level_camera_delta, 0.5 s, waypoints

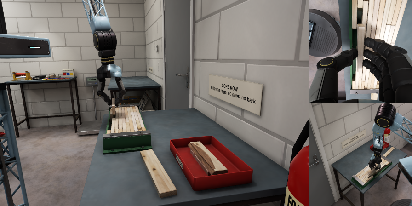R -205 202 954, 4 100 8, 98 -5 17, 10, tips 0 -17 176, 30 16 178, 0 16 179, -30 17 178. Camera 336, -1 22 97, 100 3 0

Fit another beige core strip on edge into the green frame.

R490518540502500501490t500513495i500495498m500491497r500494497
